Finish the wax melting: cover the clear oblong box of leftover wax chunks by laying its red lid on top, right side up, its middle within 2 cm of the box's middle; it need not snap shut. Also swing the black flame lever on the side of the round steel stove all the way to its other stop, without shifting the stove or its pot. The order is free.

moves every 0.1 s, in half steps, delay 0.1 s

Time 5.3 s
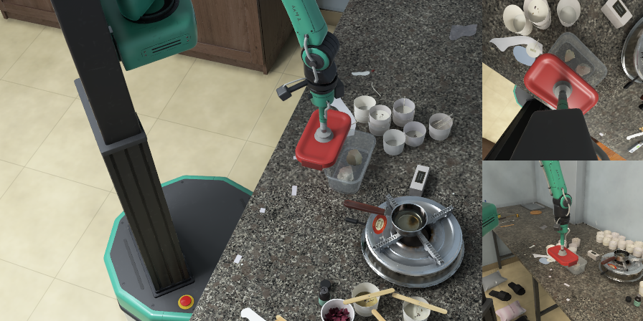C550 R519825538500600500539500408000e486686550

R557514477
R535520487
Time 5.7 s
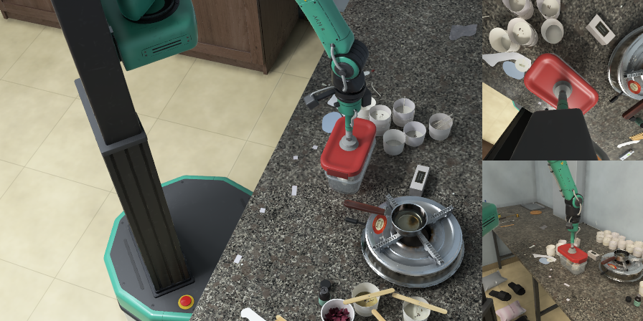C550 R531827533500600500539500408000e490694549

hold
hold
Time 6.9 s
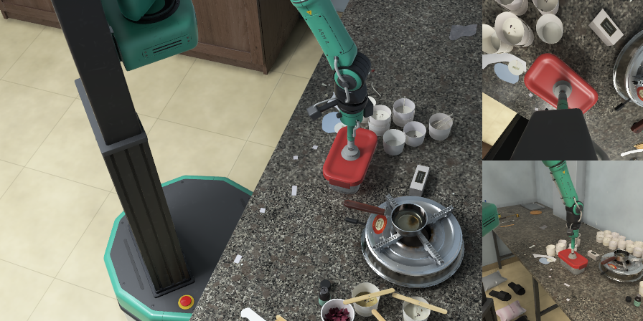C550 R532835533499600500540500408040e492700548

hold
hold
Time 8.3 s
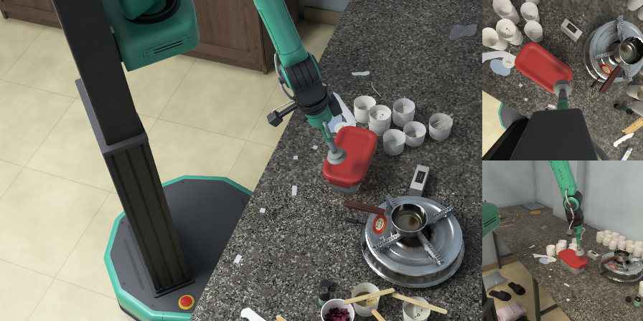C550 R521818515530595498530488405040e469684540

R469518442499504476500
R474530440500506471500
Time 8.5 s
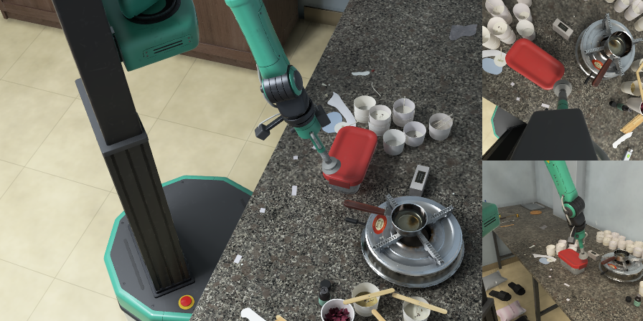C550 R519819510537593497528486405040e465686540

R500548452500508467500
R527560470498508466500
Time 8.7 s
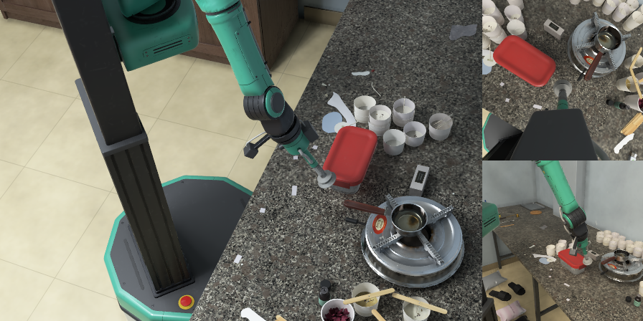C550 R517823503548588496524483404040e458693538

R533552486497506472500e496578488
R528538497499506480500
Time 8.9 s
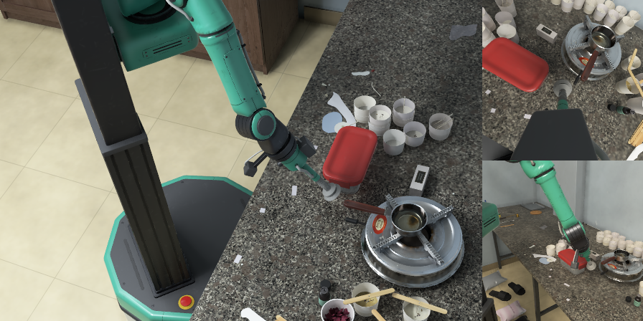C550 R520829500558581495519481404040e454705538

R517520499498504489500
hold
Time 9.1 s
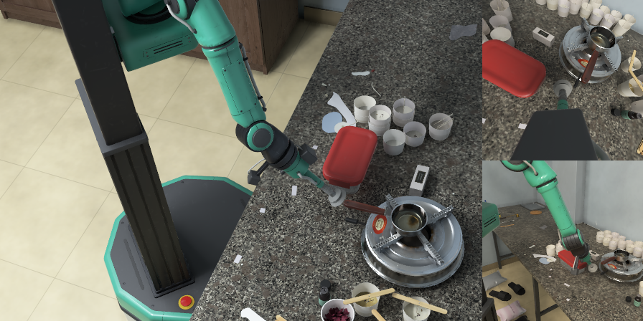C550 R523833499563577493515479403040e455710536

hold
hold
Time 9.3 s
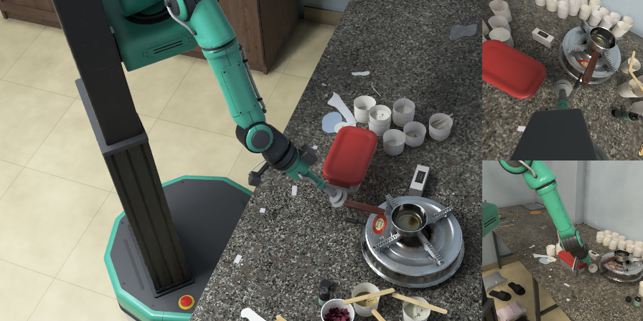C550 R523833499564577492515478404040e455712537

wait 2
R499500502
R498500503
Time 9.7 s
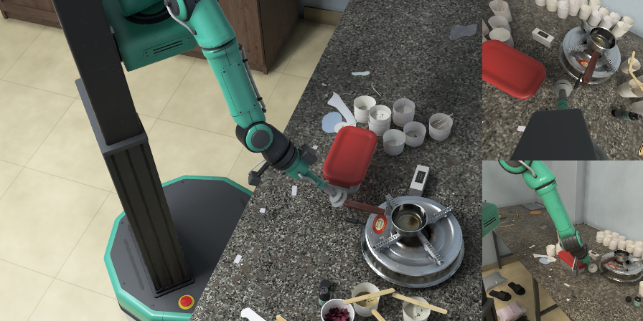C550 R523833500564577492515478404040e455712537

hold
hold
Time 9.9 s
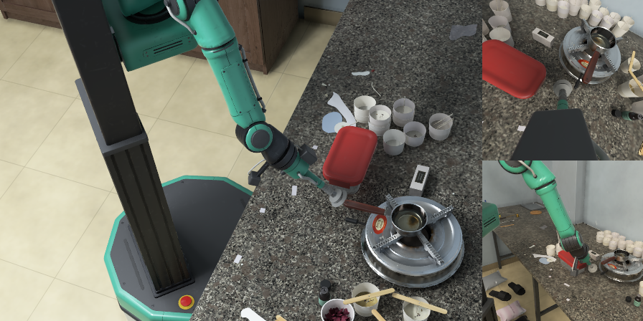C550 R523833500564577492515478404040e455712537

hold
R514514500
R530528498
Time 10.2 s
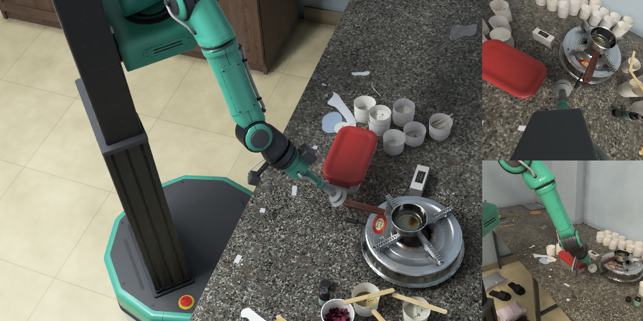C550 R523833500564577492515478404040e455712537

R531534489
R521526478
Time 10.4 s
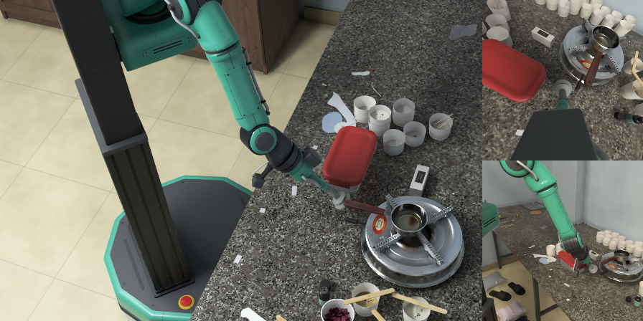C550 R526836500564577493515478404040e457715536

R502514471500498500500
R488504466500496500500
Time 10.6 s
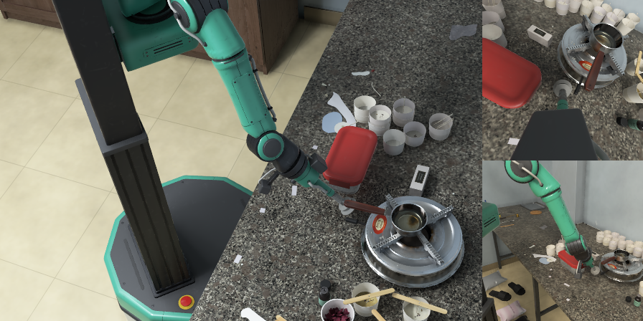C550 R529839497564577493515478404040e458719534

R486500462500494500500
R490498460500492500500
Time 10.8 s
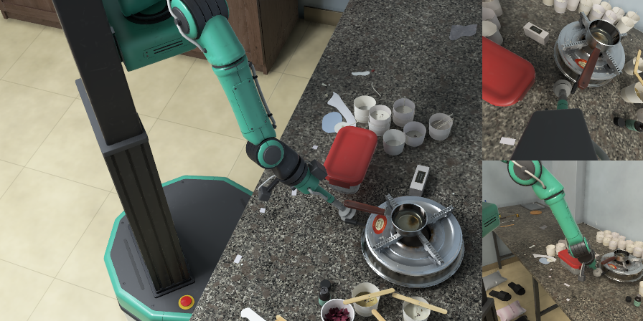C550 R528840494564577494517478404040e458720532

R493498460500492500500
R497500460500492500500
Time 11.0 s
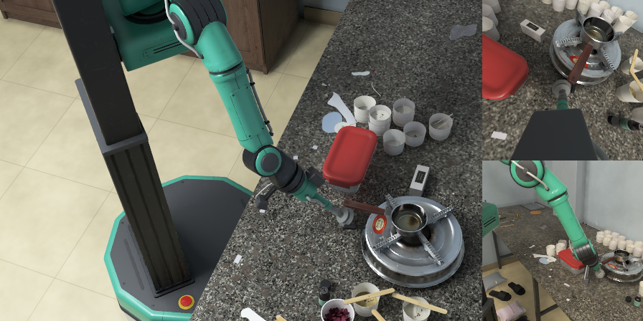C550 R526840489564577496520479404040e458721528

R501502462500490500500
R504500460500490500500
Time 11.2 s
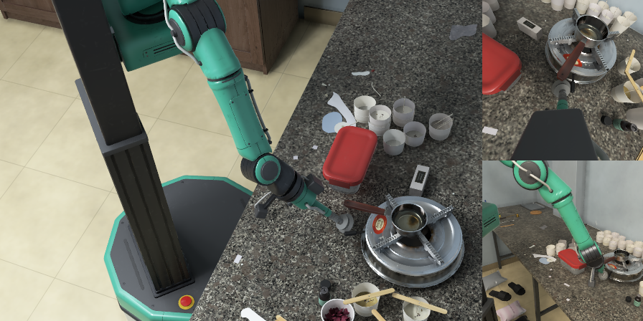C550 R526840485564577498523479405040e457722525

R508500465500492500500
R510500470500492500500
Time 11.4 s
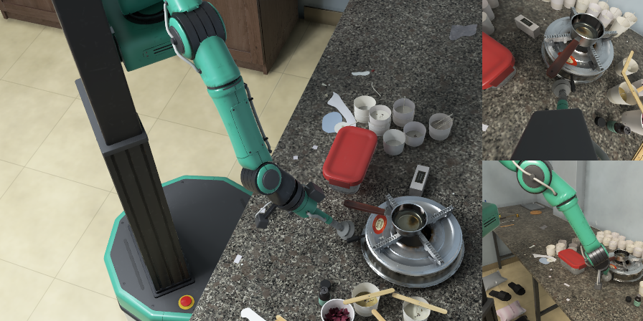C550 R526840481564577501527479406040e457725521

R510500478500494500500
R510498480498496499500
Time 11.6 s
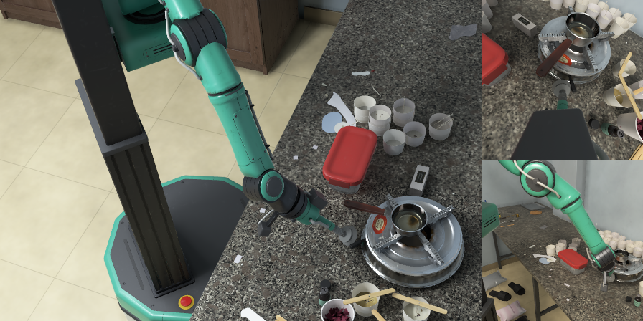C550 R527840477564577503530479407040e458727519

R510498485
R509498489500498500500
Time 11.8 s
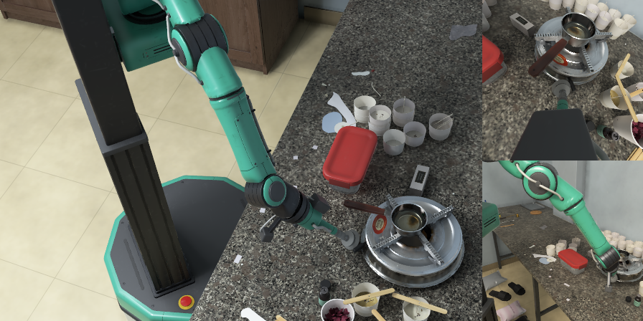C550 R529840475564577504531479407040e458728518

R506500494
R504498498
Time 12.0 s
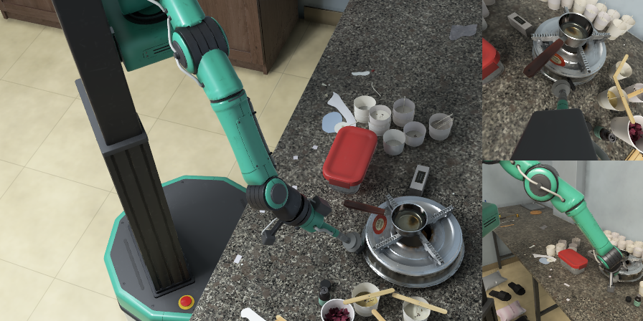C550 R529840474564577505532479408040e458730517

hold
hold
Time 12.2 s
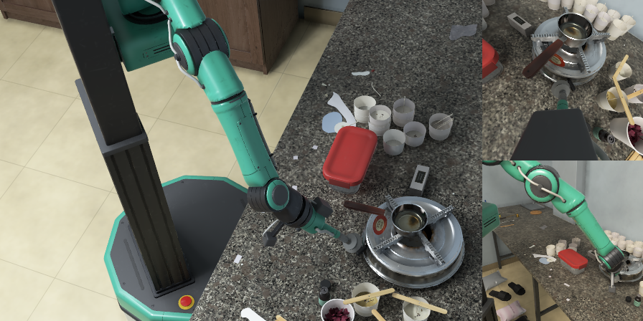C550 R530840473564577505532479408040e458730517

R487490509
R472478513
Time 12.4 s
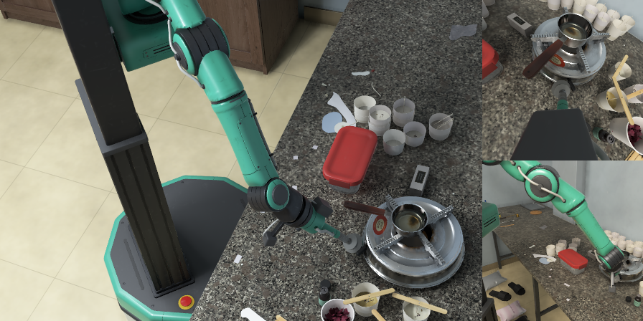C550 R530840473564577505532479408040e458730517

R462456514
R461438508
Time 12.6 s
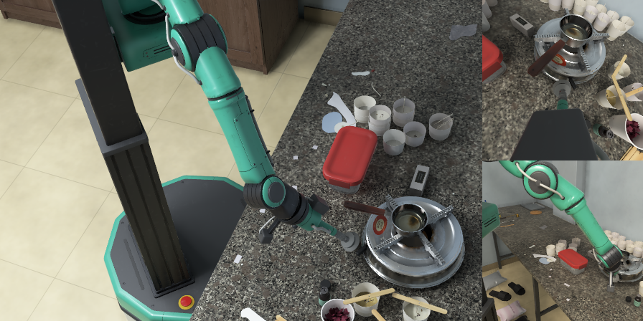C550 R527838474564577505532479408040e457726518

R460428503
R461430501
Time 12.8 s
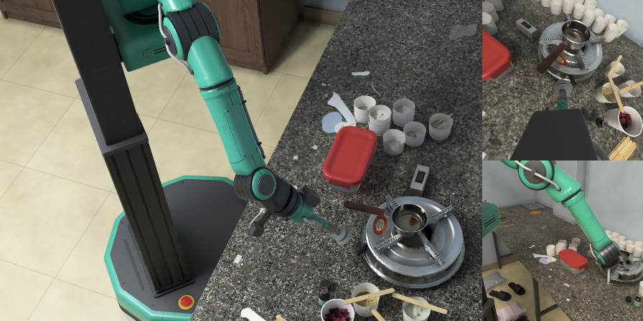C550 R523831475564577504532478408040e454719518

R471444500
R483462501
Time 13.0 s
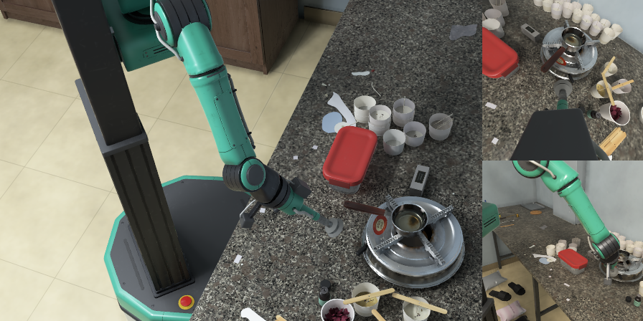C550 R518824475564577504532478408040e451711519

R492480502
hold
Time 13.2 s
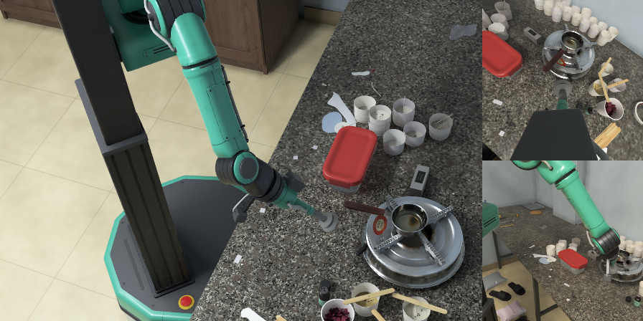C550 R516819475564577504532479408040e450707520

hold
hold
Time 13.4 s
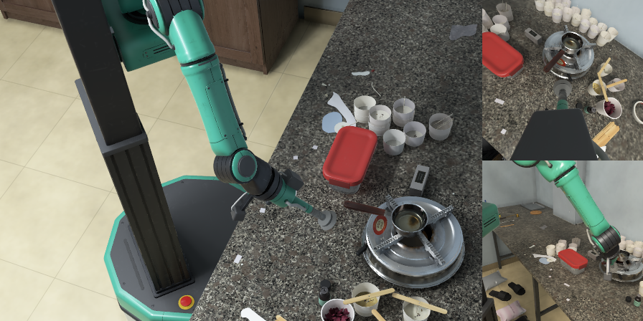C550 R516818475564577505532479408040e450707520

hold
hold
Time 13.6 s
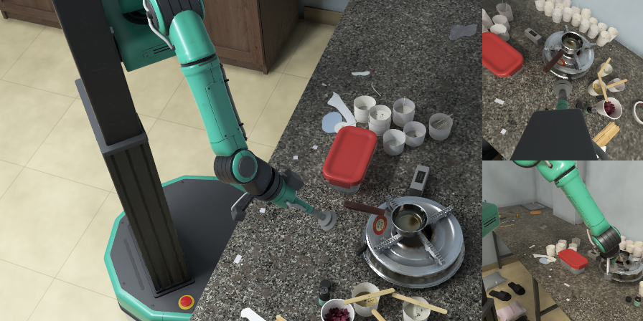C550 R516818475564577505532479408040e450707520

hold
Re502492497
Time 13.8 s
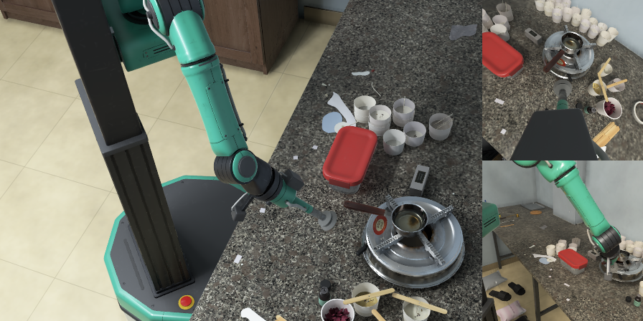C550 R516818475564577505532479408040e450707520

hold
R499500502
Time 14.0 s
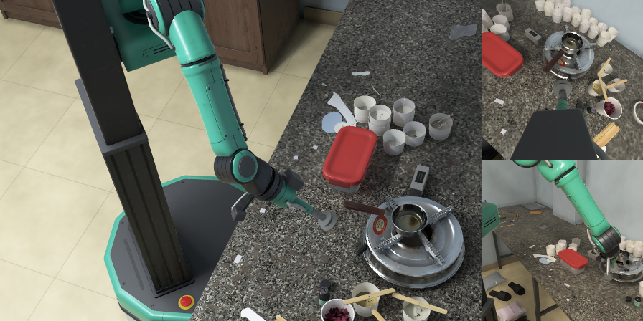C550 R516818475564577505532479408040e450707520

hold
hold
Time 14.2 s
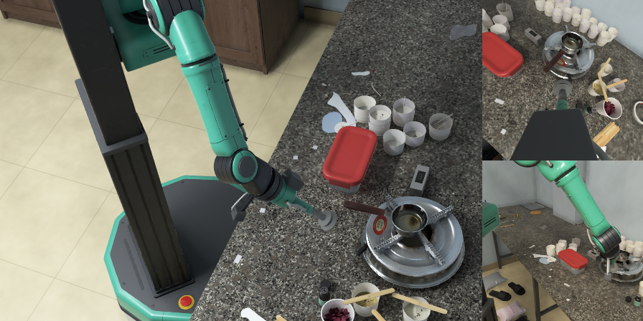C550 R516818475564577505532479408040e450707520

hold
hold
